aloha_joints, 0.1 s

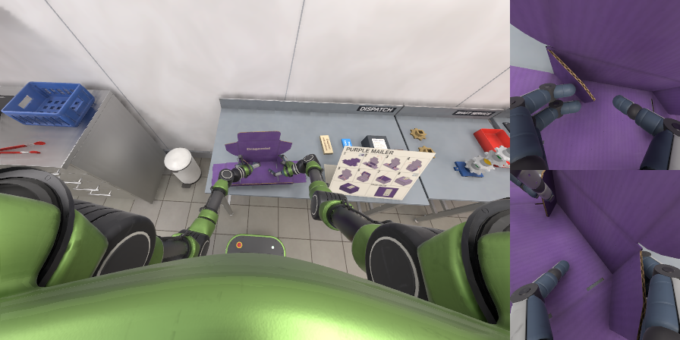R joints 5 22 39 51 -84 -26, 595 -80 32, 54 67 -51, 84 -43 32, 76, tips 0 -47 146, 12 46 146, -12 46 146. L joints -9 -3 76 77 -39 45, 573 69 50, 70 -13 -71, 9 -96 27, 44, tips 0 32 130, 12 -33 131, -12 -25 129. Torso joints 759. Base. Camera 93 4 944, 44 3 -90, 7 -100 0
[-0.162, -0.053, 1.329, 1.338, -0.683, 0.778, 0.35, 0.000, 0.032, 0.130, 0.012, -0.033, 0.131, -0.012, -0.025, 0.129, 0.089, 0.382, 0.684, 0.899, -1.459, -0.450, 0.60, 0.000, -0.047, 0.146, 0.012, 0.046, 0.146, -0.012, 0.046, 0.146, 0.759, 0.000, 0.000, 0.000]

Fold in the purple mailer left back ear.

[-0.194, 0.001, 1.269, 1.344, -0.654, 0.779, 0.35, 0.000, 0.032, 0.129, 0.012, -0.029, 0.131, -0.012, -0.030, 0.130, 0.083, 0.371, 0.685, 0.894, -1.432, -0.456, 0.57, 0.000, -0.049, 0.146, 0.012, 0.037, 0.146, -0.012, 0.044, 0.146, 0.758, 0.000, 0.000, 0.000]
